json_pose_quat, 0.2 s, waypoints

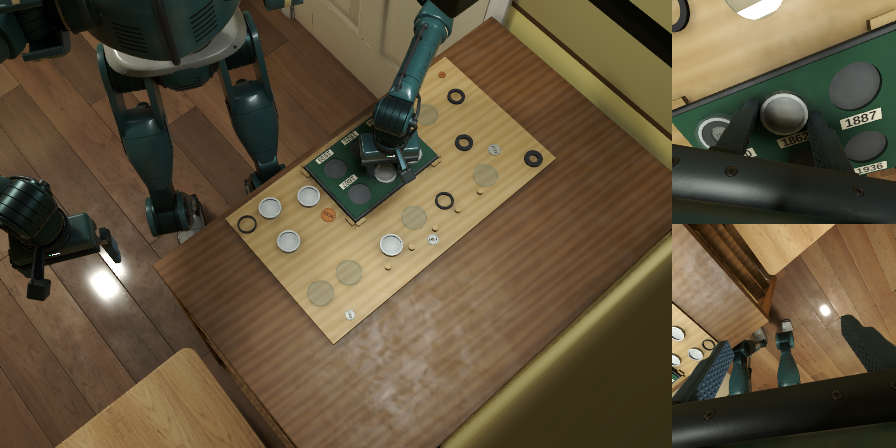R 509 -219 1095, 0 0 -100, 0 -100 0, 110. L 360 349 839, 1 0 -100, -17 -99 0, 51. Base. Camera 981 52 2141, -38 12 -92, 27 96 1
{"right": {"position": [0.509, -0.219, 1.095], "rotation": [0.000, -1.000, 0.000, 0.000], "gripper": 0.110}, "left": {"position": [0.360, 0.349, 0.839], "rotation": [0.002, -0.996, 0.086, -0.004], "gripper": 0.051}, "base": [0.000, 0.000, 0.000]}

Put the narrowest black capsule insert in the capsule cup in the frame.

{"right": {"position": [0.510, -0.219, 1.095]}, "left": {"position": [0.361, 0.350, 0.849]}}
